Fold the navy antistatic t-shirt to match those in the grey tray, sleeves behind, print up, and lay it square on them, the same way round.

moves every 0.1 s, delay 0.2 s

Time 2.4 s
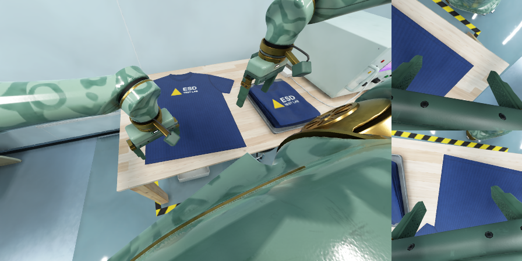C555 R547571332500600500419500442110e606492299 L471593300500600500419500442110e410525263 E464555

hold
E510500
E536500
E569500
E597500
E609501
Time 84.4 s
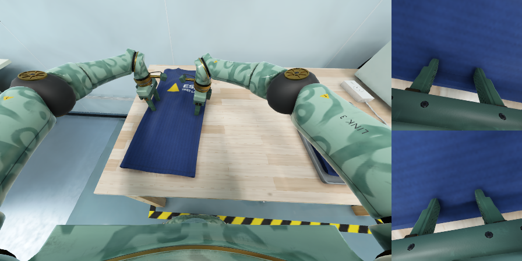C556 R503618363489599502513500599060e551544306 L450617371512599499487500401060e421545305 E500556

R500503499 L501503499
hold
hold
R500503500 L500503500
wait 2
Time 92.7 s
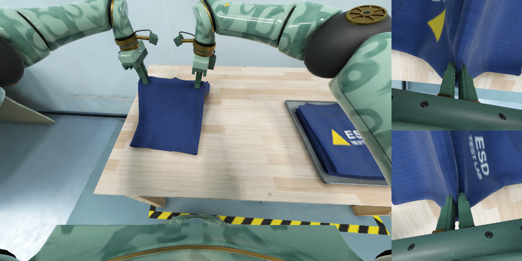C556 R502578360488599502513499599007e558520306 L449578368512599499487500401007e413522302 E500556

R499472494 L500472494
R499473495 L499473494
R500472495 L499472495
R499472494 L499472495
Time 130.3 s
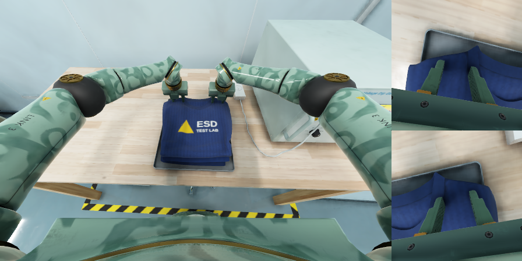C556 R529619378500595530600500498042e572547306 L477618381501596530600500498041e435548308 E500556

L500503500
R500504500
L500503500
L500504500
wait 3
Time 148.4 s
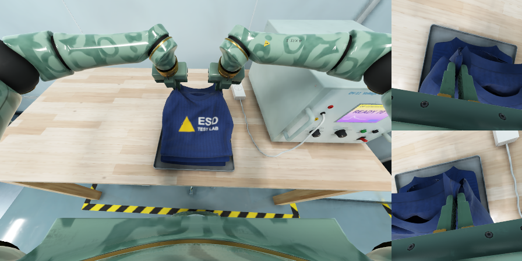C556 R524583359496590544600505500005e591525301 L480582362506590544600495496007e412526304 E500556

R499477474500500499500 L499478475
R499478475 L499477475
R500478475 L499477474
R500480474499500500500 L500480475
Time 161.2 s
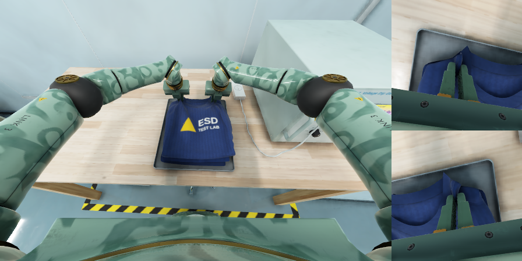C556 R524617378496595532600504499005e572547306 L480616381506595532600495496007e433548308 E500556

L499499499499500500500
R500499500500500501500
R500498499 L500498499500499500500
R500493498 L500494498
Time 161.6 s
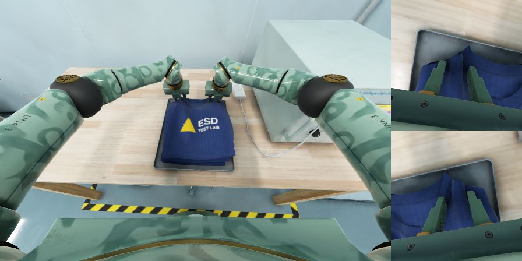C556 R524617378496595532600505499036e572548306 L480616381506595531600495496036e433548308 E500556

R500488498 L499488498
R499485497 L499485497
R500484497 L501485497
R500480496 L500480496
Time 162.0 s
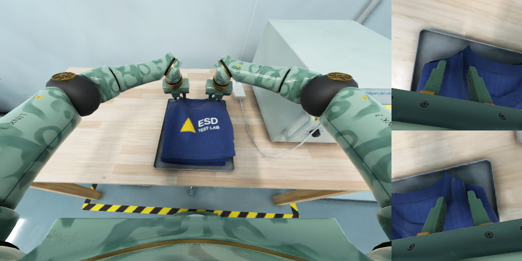C556 R524614377495595532600505499036e573545306 L480612380506595531600495497036e431545308 E500556

R500475495499500500500 L500476495499500500500
R500473494 L500473495
R500473494499499500500 L500473495499500500500
R500473495 L500473495499500500500
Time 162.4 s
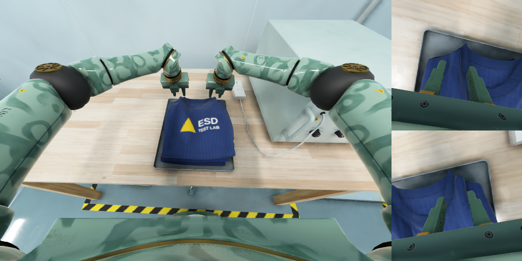C556 R524604375495595531600505499036e576539306 L480603378506595531600495497036e429539308 E500556

R500475496499500500500 L500475495
R499485497 L500485497499500500500
R500494498 L500495499
hold
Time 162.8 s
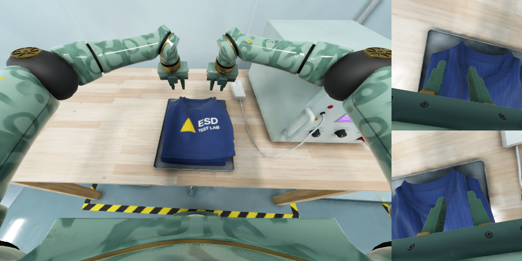C556 R524594374495595530600505499036e578533306 L480593377506595530600495497036e427534308 E500556

R500500500
R500499498500500500540 L500498497500500500540
R501492490499500500540 L498491489499501500540
R503484482499500500540 L497484481499501500540
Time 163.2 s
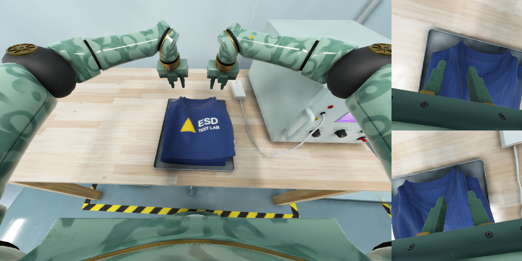C556 R524593373495595530600505499036e578533306 L480592376506596529600495497036e427534308 E500556

R503480477499500501540 L496481476499500499538
R503481476498500501532 L497481475498500499500
R503481477 L497482476
R503481478498499500500 L497481477498500500500
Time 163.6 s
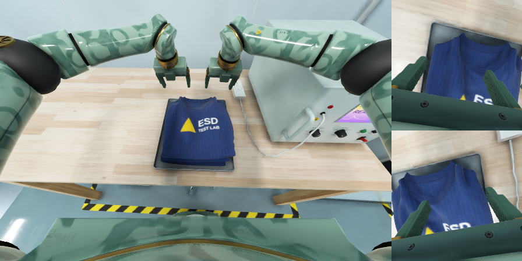C556 R525586365494596528600506499110e585528304 L479585367507596527600494496110e419529306 E500556

R503481478497499501500 L496481476498500499500
R503482477 L496481476498500499500
R503481477498500501500 L497481476497501499500
R504481477 L497481476
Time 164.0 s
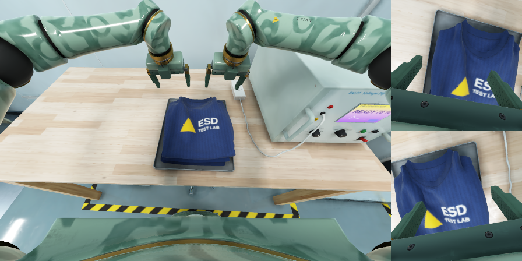C556 R526579356493596525600507500110e591523301 L477578358508596526600493496110e412523304 E500556

R503481477498500500500 L497481476498500500500
R503482477497499500500 L497482476498500500500
R503482478 L497481476498500499500
R503482478498500501500 L497482477498500499500
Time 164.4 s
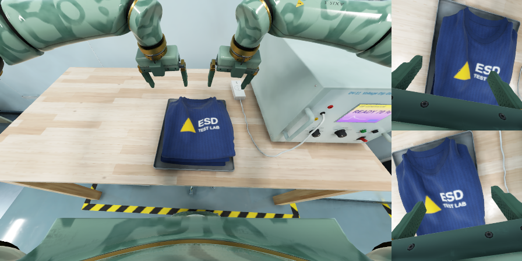C556 R528570346492597523600508500110e596519298 L476569348509597523600492496110e407518301 E500556

R503481477498500501500 L497482477498501500500
R503482479498500501500 L497483478498501500500
R502489487 L498489486
L499496495
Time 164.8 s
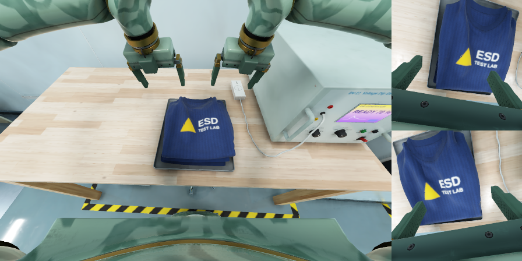C556 R529562337491597521600509500110e600514294 L475561338510597521599491495110e403514297 E500556

hold
hold
R502507497499493498500 L498507501500506501500
R505514495498487497500 L495514503500513501500
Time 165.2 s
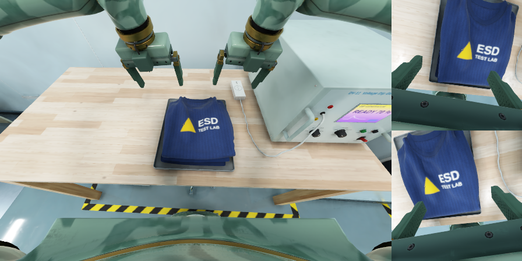C556 R529561335490598520600510500110e600514294 L474560335510597520599491495110e402514297 E500556

R506516496498484497500e504501498 L494516504499516501500
R506516496498484496500e504502498 L494516504499515502500
R506515495498485496500e502504500 L494516503500515502500
R507516494498485497500 L494516503500515501500
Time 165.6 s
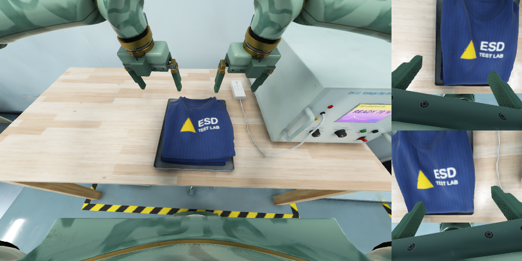C556 R531566333491598515598506519110e602515293 L472565337512598517597492476110e400517297 E500556

R506516495498485497500 L494516504500515501500
R506516496498485496500 L495515504500515502500
R506515496499485496500 L494516503500515502500
R507516495499485497500 L494516503500515501500
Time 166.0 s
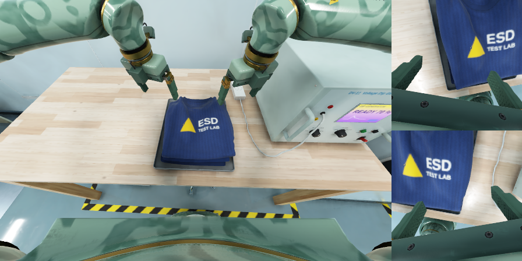C556 R535575331494599510590501544110e603518293 L469574339513598513588495452110e399521297 E500556

R507516495498485497500 L494516503500515501500
R507516496498484496500 L494516504500516502500
R506515496498485496500 L494515504500515502500
R506516495498485497500 L494515503500515501500
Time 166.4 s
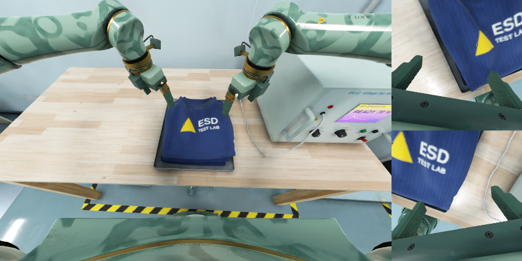C556 R537581329497600506579499561110e603520293 L467580340513599510576497435110e398524297 E500556

R507516495498484497500 L494516503500515501500
R507516496498485496500 L494516503500515502500
R506515496498485496500 L494515503500515502500
R506515496498485497500 L494515504500515501500
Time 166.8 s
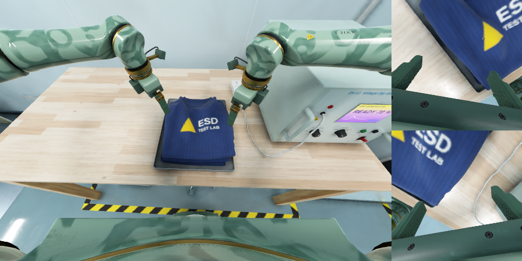C556 R540588327501600503562497579110e603521294 L464587342513599507558498419110e398527297 E500556

R507515496498485497500 L494516504500515501500
R507516496498485496500 L494516504500515502500
R507516495498485496500 L494516503500515502500
R506515496498485497500 L493516503500515502500
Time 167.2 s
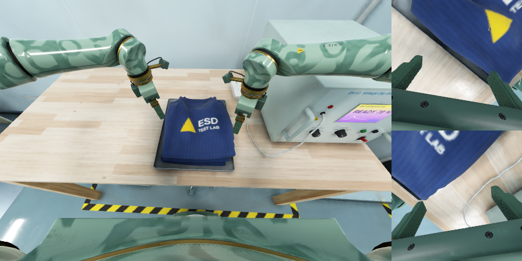C556 R543595326506600500542497591110e603523295 L462595344512599504538499407110e399529298 E500556

R506515496498485497500 L494516503500515501500
R507516496499485496500 L494515504500515501500
R507516496499484496500 L493516504500516502500
R507514497498486497500 L494515503500514502500
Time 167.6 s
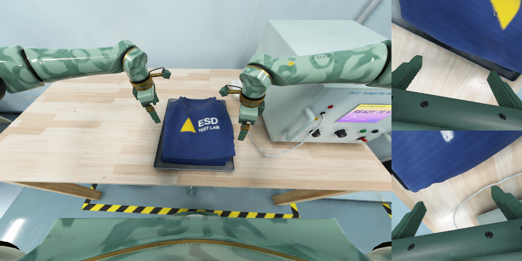C556 R546604324512599500516499599110e602524296 L458603346510600500512499401110e400532299 E500556

R504508498499492498500 L497508502501508501500
R501503498500497499500 L499502500501503500500
L499499499
hold
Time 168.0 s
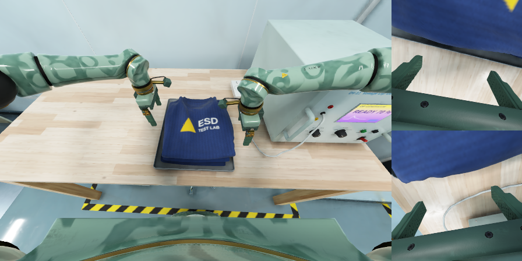C556 R548608323516599500502500600110e601525296 L457607347508600500498500400110e401533299 E500556

L500500500500500500494
R500501500 L501502501
R500504501 L501503501500499500494
R500505501 L501504501
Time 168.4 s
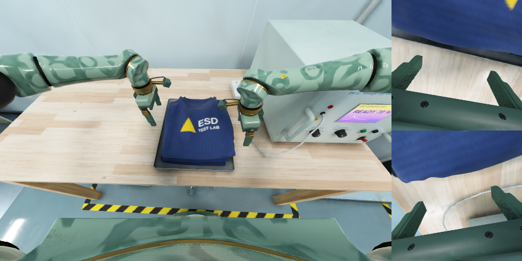C556 R548608323516599500502500600110e601525296 L457607347508600500498500400104e401534300 E500556

R500505500 L501505501500500500494
R500505500 L500505501
R500505500 L500505501500500500494
R500505500 L501505501
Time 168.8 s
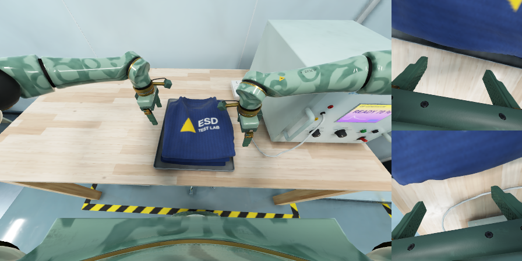C556 R548611323516599500502500600110e600527297 L457610348508600499498500400094e402535300 E500556

R500505500 L501505501500500500494
R500505500 L501504501
R500504500 L500505501500500500494
R500504500500501501500 L500505501
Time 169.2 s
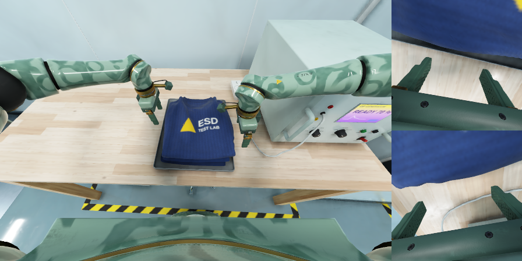C556 R548613323516599500502500600110e600528297 L457612349508600499498499400082e403536301 E500556

R499505501 L501505501500500500494
R500505500 L501504502
R500505500 L501504502501500500494
R500505500 L501505501
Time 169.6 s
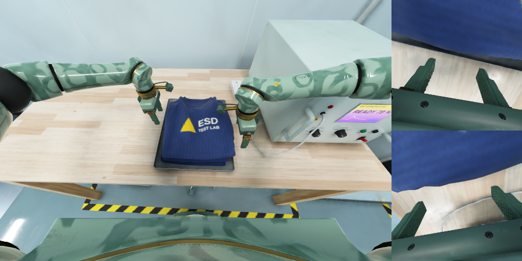C556 R548615324515599500503500600110e600530297 L458614349508600499498499400070e404538301 E500556

R499505500 L500505501500500500497
R500505501 L500505501
R500505501 L501505501
R500505500 L501504501
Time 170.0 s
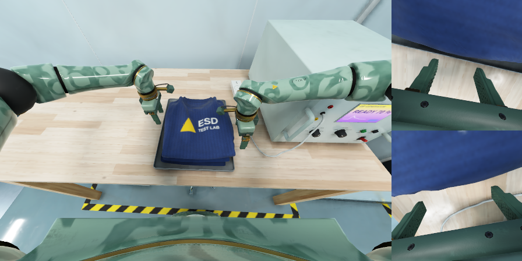C556 R548618324515599499503500600110e599532298 L458617350508600499498500400061e405539301 E500556

R500504500 L501504501
R499504500 L501505501
R499505500 L501505502
R500505500 L500505502
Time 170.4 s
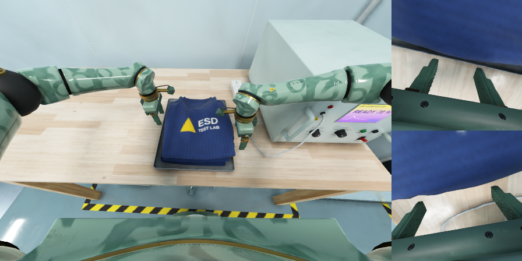C556 R548620324515599500503500600110e599533298 L458619351508600499498499400061e407541302 E500556

R500504500 L500504501
R497502500 L502502500
R495500500 L503500500
R494499500 L504499500
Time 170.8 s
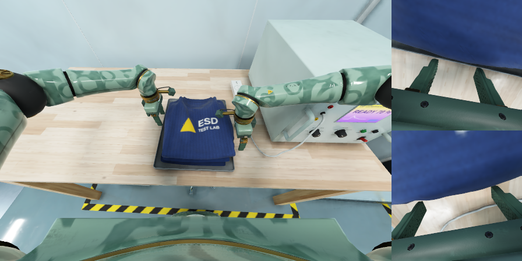C556 R547622325515599500503500600110e598534298 L459621352508600499498499400061e408542302 E500556

R494499499 L504499499
R495500499 L504499499
R495500500 L503499499
R494499500 L503499500
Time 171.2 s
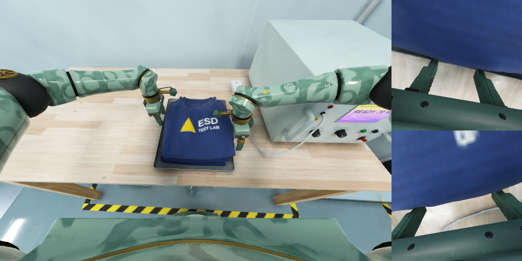C556 R545622325515599500503500600110e596535299 L460621352508600499498500400061e409542303 E500556

R494499499 L503499500
R495499499 L504499499
R495499500 L504499499
R494499500 L504499500
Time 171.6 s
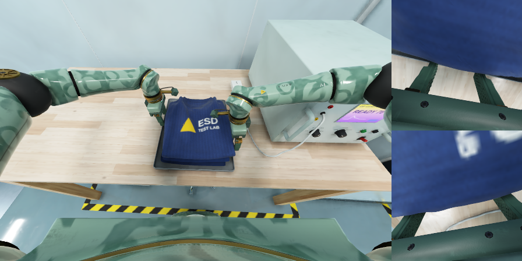C556 R543622325515599500503500600110e594535300 L462621352508600499498500400061e410542303 E500556

R495497500 L503498500
R496495500 L503496499
R496495499 L504495499
R496496499 L504496500
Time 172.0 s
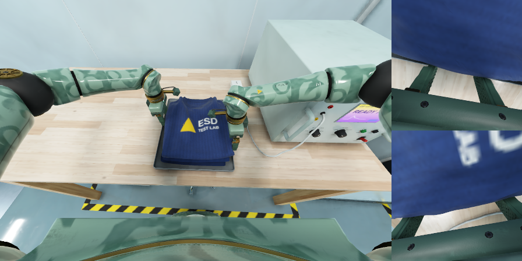C556 R541621325515599500503500600110e593534301 L463621352508600499498500400061e411542303 E500556

R496497500 L503498500
R495499500 L503499499
R495500500 L503499499
R496500500 L503499499
